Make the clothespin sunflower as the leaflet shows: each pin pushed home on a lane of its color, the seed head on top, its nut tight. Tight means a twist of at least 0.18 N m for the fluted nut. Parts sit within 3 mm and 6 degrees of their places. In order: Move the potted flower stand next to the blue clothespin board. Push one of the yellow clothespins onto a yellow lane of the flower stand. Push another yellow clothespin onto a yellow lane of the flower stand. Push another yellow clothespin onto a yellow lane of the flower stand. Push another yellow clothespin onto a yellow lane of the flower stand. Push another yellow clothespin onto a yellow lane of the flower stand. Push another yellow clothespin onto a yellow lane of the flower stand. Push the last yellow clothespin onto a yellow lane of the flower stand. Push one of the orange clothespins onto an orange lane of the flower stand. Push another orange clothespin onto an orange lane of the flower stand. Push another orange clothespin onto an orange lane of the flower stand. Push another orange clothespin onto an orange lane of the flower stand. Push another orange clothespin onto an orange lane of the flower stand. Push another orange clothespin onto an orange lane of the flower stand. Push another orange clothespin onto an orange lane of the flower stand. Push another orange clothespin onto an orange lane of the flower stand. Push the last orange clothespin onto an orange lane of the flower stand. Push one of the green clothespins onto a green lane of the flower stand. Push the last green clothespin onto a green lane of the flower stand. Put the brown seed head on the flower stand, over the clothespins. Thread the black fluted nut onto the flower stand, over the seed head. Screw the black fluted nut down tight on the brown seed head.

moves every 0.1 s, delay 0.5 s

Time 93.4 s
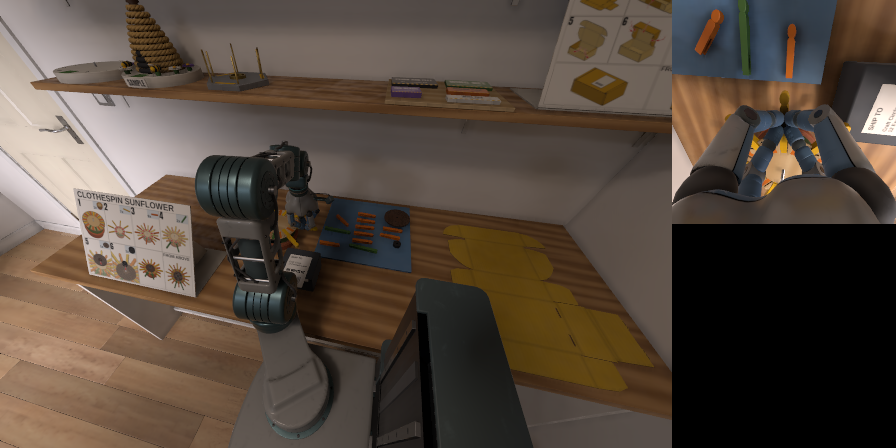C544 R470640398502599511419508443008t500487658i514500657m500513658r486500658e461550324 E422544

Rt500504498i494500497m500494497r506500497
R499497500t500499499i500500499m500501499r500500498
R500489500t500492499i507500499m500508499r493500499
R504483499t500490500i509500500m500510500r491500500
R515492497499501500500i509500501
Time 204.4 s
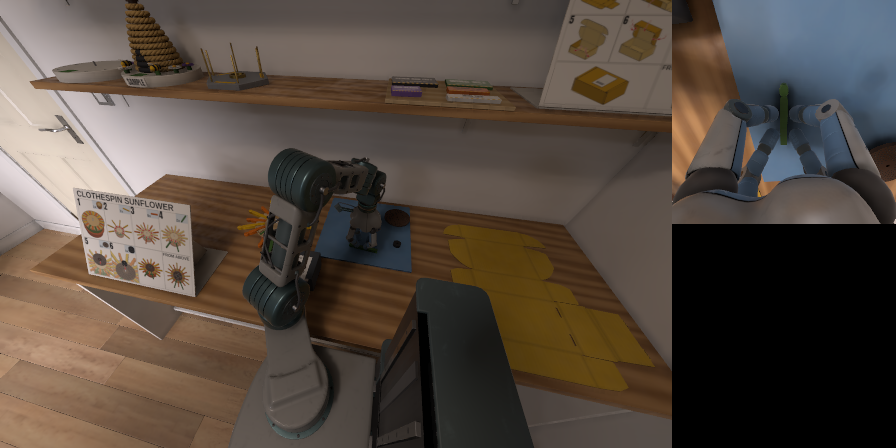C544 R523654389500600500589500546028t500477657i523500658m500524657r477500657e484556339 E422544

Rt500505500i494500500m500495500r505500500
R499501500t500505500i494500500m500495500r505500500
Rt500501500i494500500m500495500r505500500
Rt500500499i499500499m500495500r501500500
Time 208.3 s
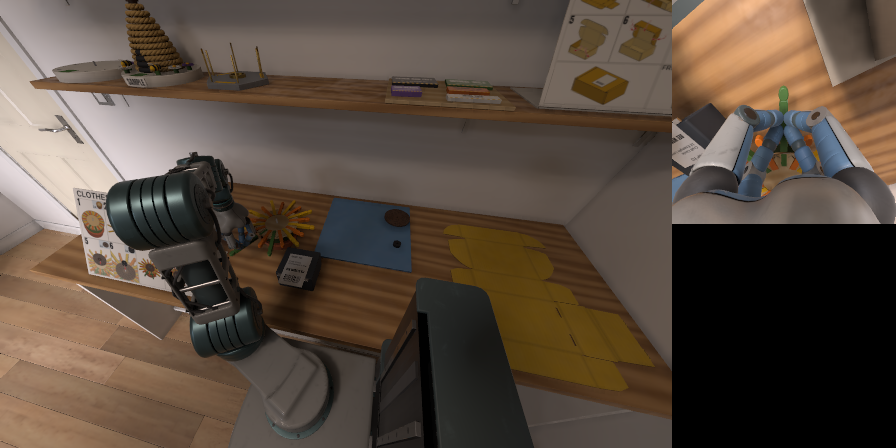C544 R419640375501600501492499600008t500486658i513500659m500513658r486500658e440550310 E422544

R508500510i489500495m500492496r510500495
R508500511t500507497r509500495
R509500510i490500495m500493497
R508500509
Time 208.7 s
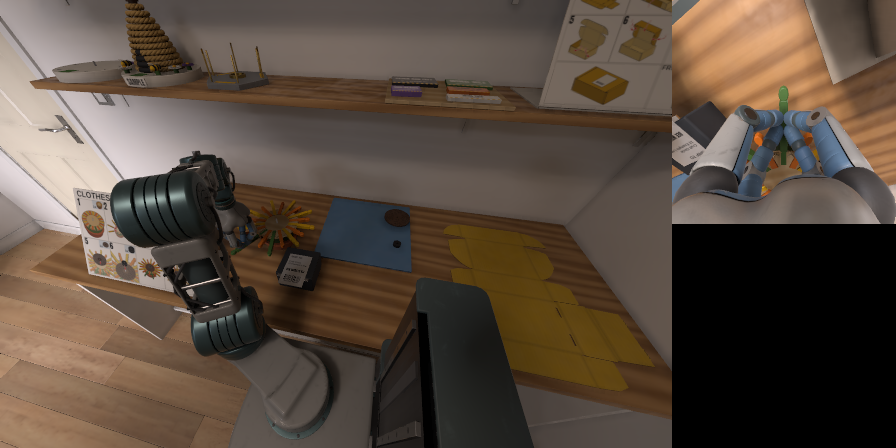C544 R420640377501600500492500600008t500486658i513500659m500513658r486500658e440550312 E422544

R506499508r508500496
R504499505
R502500503
Ri491500495
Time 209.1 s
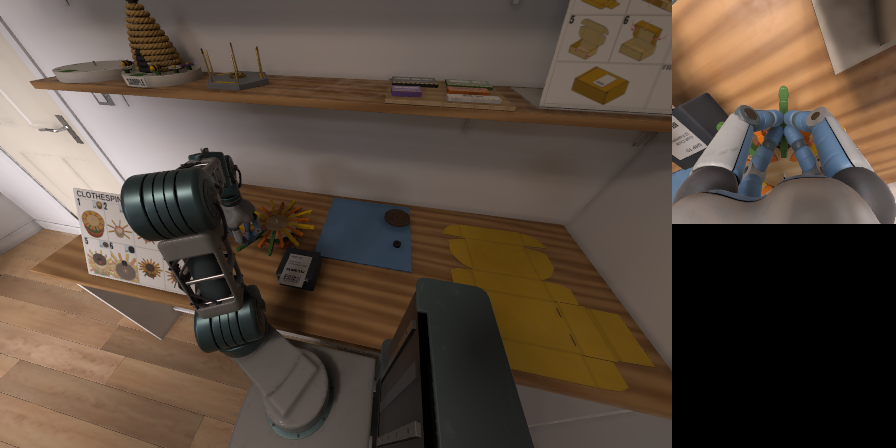C544 R423640381500600500492500600008t500486658i513500659m500513658r486500658e441551315 E422544

R500500500500500499500
hold
hold
R501499500t500506497m500494496
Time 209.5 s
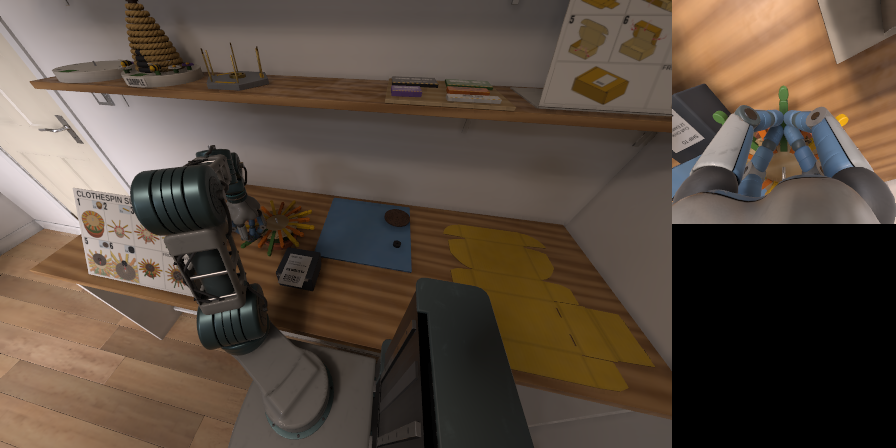C544 R426640384500600500492500600008t500486658i513500659m500513658r486500658e442551318 E422544

R501497501t500503498i495500497m500497498r504500497
R504491502t500498499i502500498m500503499r498500499
R511485503t500494499i507500499m500507500r494500499
R527486508500494500500i508500499r493500500
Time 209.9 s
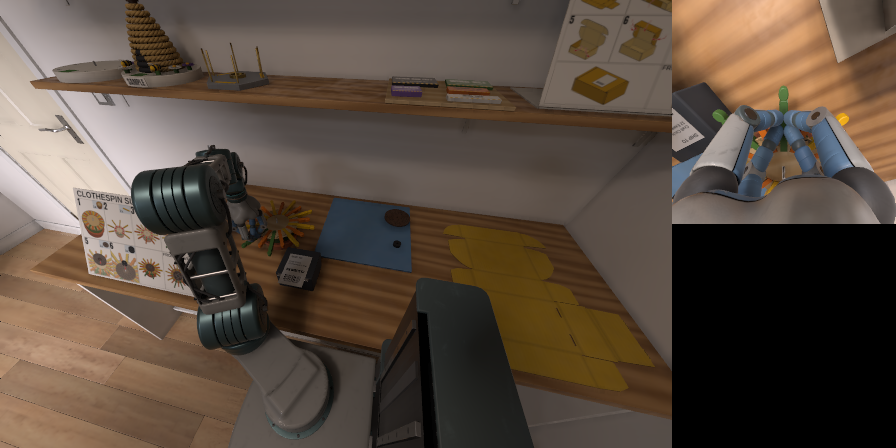C544 R426640384501600500492500600008t500486658i513500659m500513658r486500658e442551318 E422544

R544492514500487500500
R556498519500474500500i503500500
R562500520499463500500
R565502520499457500500
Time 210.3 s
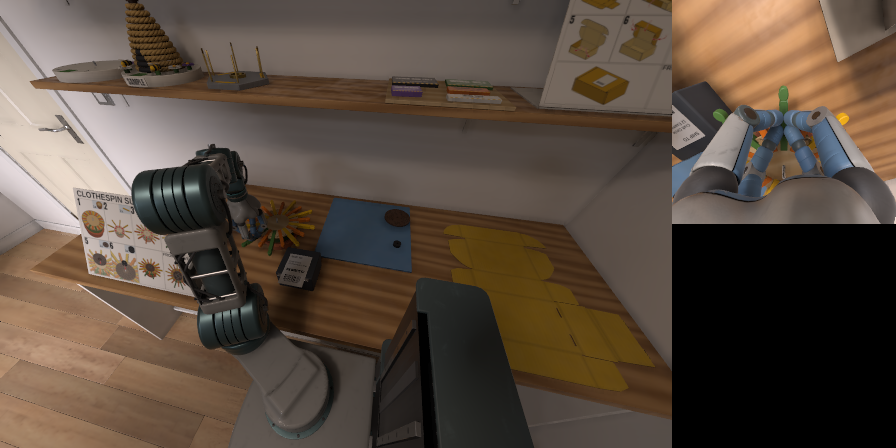C544 R427639384501600500492500600008t500486658i513500658m500513657r486500657e442551318 E422544

R565503521500455500500
R564504520500455500500
R564504521500455500500
R564506521500455500500
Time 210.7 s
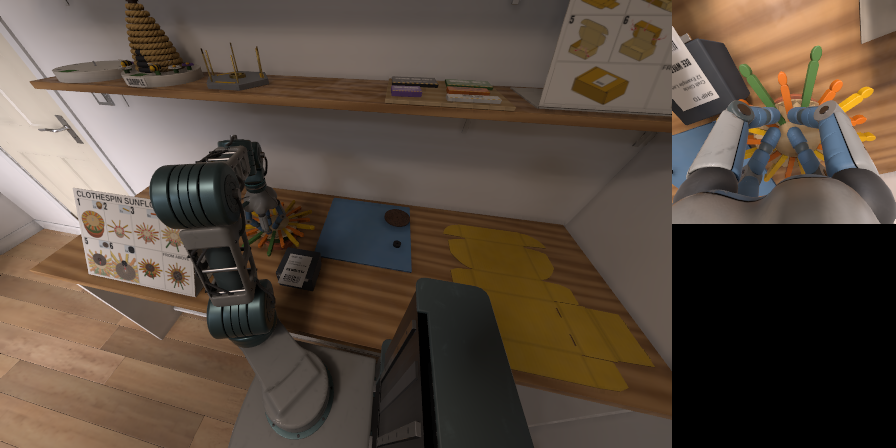C544 R444635390501600500471500596021t500480657i520500657m500520658r480500657e449550320 E422544

R564506520500455500500
R564506520500455500500
R564507520501456500500
R564508520501463500500
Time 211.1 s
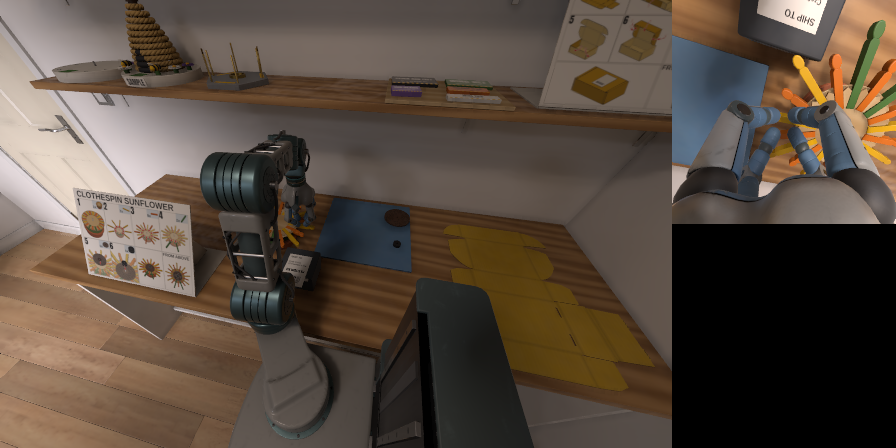C544 R472636399500600500419500558021t500480657i520500657m500520658r479500657e462551330 E422544

R564509521501472500500
R564510521501484500500
R564510521
R563509520
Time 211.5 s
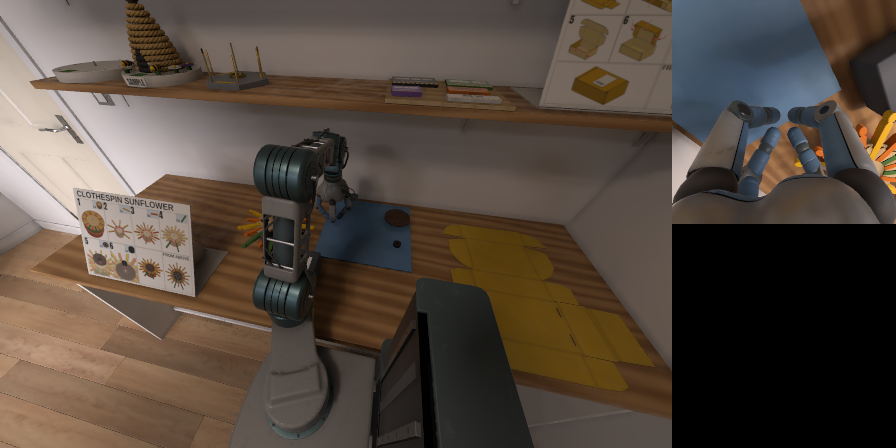C544 R500638408500600499400500495021t500480657i520500657m500520658r479500657e479554342 E422544

R563509520
R558510520
R550511517
R532513511501500499500
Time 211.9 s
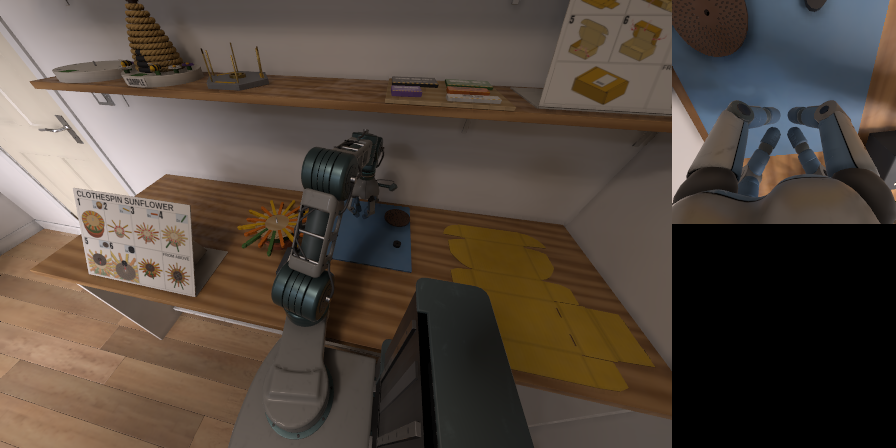C544 R528642416499600499411499454021t500480657i520500657m500520658r479500657e498562353 E422544

R517515506e515521505
R505510504e507508502
hold
hold
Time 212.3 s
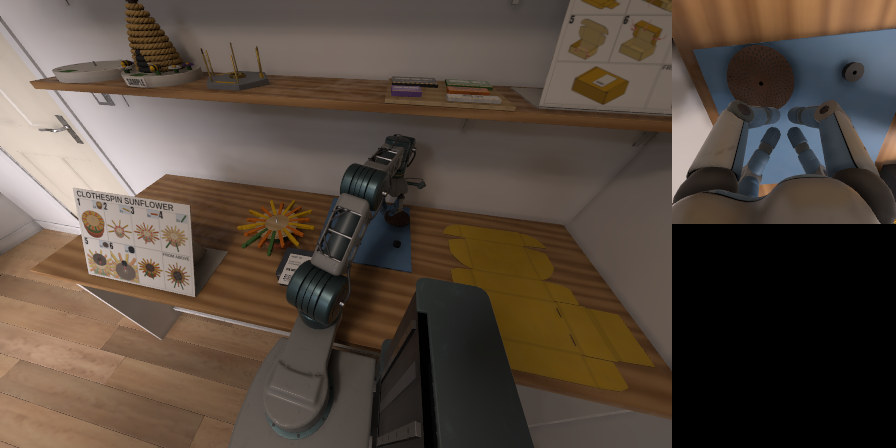C544 R554646425499600499411499454021t500480657i520500657m500520658r479500657e518579363 E422544

hold
hold
hold
R500501502t500488500i512500500m500512500r488500500
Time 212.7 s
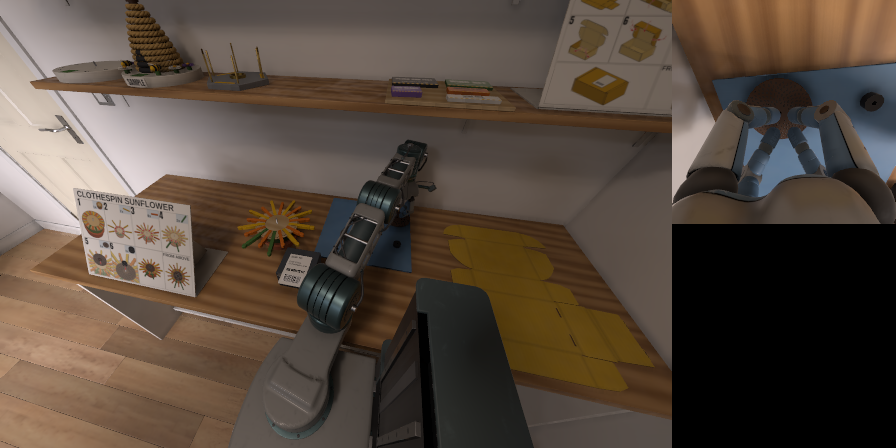C544 R564652428500600499411499454021t500480657i520500657m500520658r479500657e527591366 E422544

R502504504t500476500i524500500m500524500r476500500
R502508503t500466500i534500500m500534500r466500500
R501511502t500472500i529500500m500529500r471500500
R500511501
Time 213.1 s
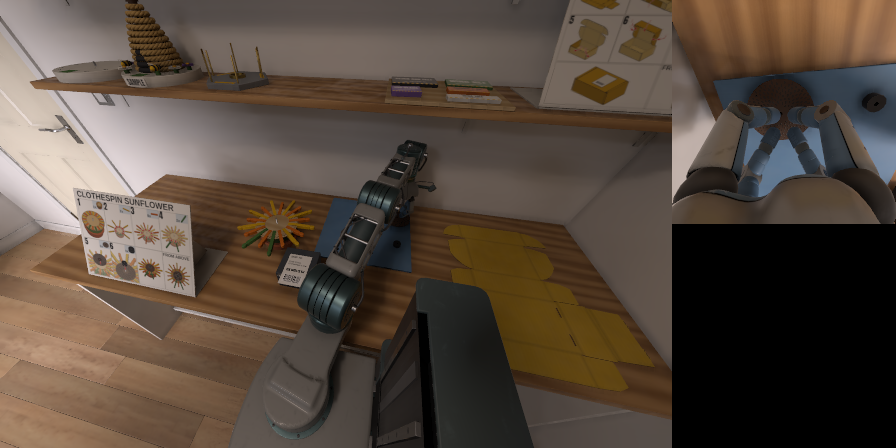C544 R564652428500600500411500454021t500480657i520500657m500520658r479500657e527591366 E422544

R500510501
R501506500
hold
hold
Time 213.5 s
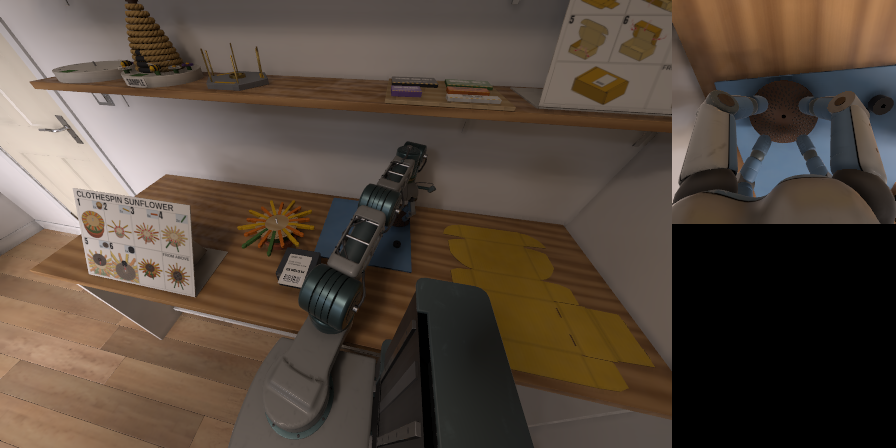C544 R565654429500600500411500454074t500452658i545500658m500545658r455500658e528594367 E422544

hold
Rt500505500i495500500m500495500r505500500
hold
Rt500505500i495500500r505500500
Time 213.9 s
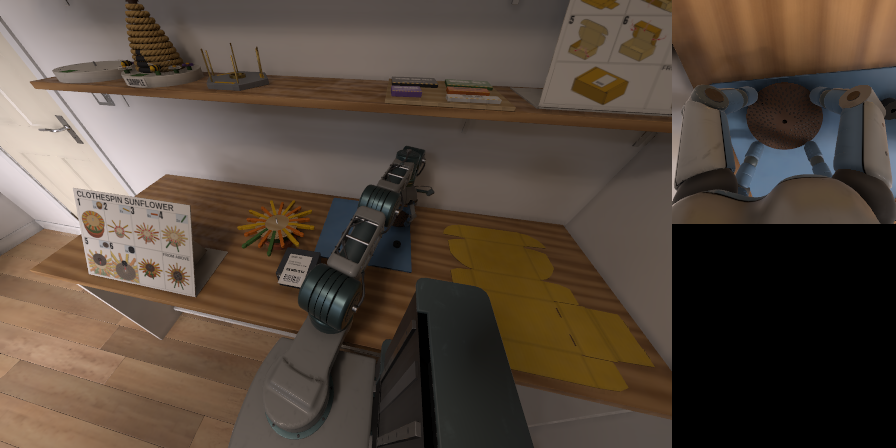C544 R565657429500600500411500454097t500442657i558500657m500558658r442500658e528595368 E422544

Rt500505500i495500500m500501500r505500500
Rt500505500i495500500r505500500
Rt500505500i495500500r505500500
Rt500505500i495500500r505500500
Rt500505500i495500500r505500500
Rt500501500i499500500r505500500
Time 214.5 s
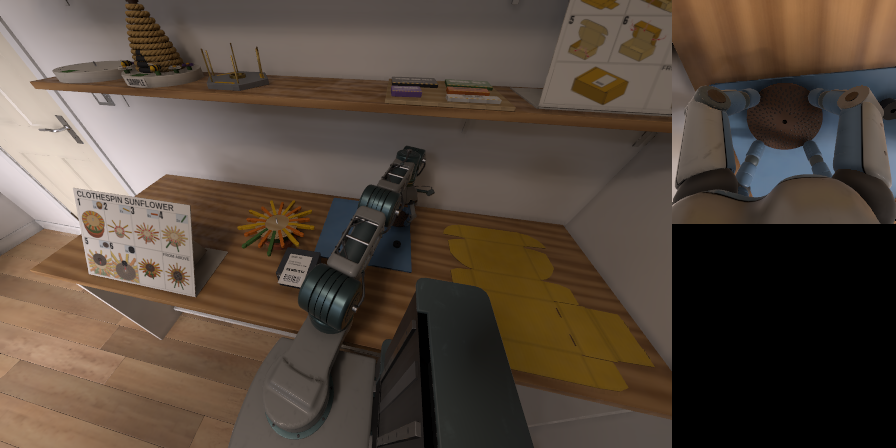C544 R565657430500600500411500454090t500446657i554500658m500555658r446500658e528595368 E422544

R499501499m500499500r501500500
Rt500505499i492500499m500492499r508500499
Rt500509498i486500497m500486498r514500497
Rt500512497i482500496m500483497r518500496
hold
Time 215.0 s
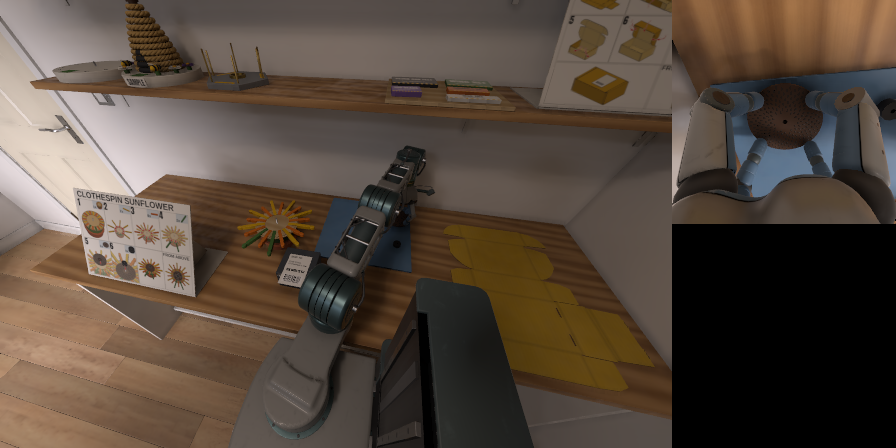C544 R565657430500600500411500454086t500451658i551500658m500557658r451500658e528595368 E422544

hold
R498491500
R493480499
R478476496
